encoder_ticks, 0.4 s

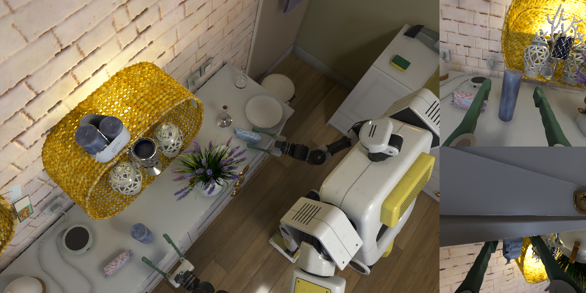R joints 41 20 -74 96 45 -8 5, 556 -1 835, 90 43 -4, -42 87 -24, 72. L joints -28 50 31 106 15 13 -119, 470 691 981, 100 6 -5, 6 -100 1, 100. Torso joints 438. Camera 253 629 2285, 25 -30 -92, -71 -70 4
2510,2275,1209,3141,2565,1955,2100,72,1734,2621,2405,3249,2218,2194,690,100,438

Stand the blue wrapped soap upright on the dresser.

2501,2286,1207,3162,2571,1954,2090,72,1733,2620,2405,3250,2218,2193,689,100,438
